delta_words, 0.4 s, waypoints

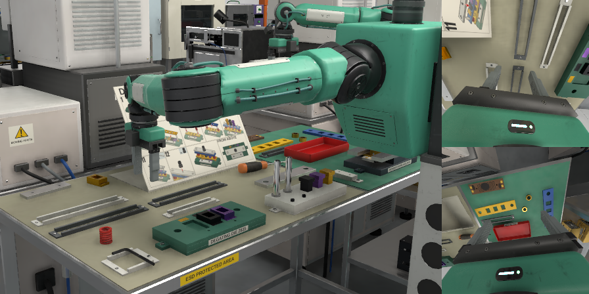R 223 278 2001, 1 100 -1, 72 0 69, 110. L -180 436 1328, 1 100 0, 65 0 -76, 62. Base. Camera 522, 0 27 96, 100 -1 0

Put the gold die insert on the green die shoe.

R right 0 tipaway 0 L left 18 up 22 away 19 tipaway 1 ccw 2 tipright 1
